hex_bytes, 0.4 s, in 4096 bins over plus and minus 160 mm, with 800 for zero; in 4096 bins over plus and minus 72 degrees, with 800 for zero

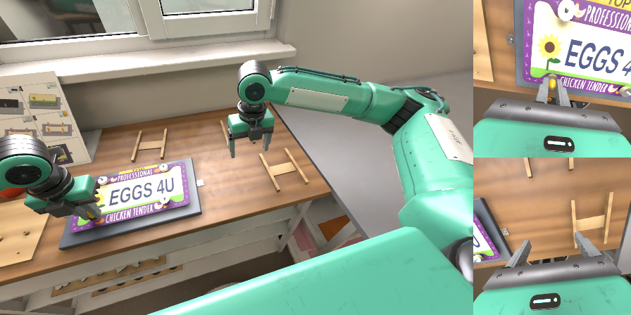R 38 407 395, 0 100 1, 96 0 27, 92. L -370 458 218, 0 100 1, 96 0 28, 15. Base. Head -16 48. Camera 524, 0 75 67, 100 0 0

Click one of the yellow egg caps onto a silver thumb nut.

80080080080080080029A7FF804858800800800EF2800800800800800
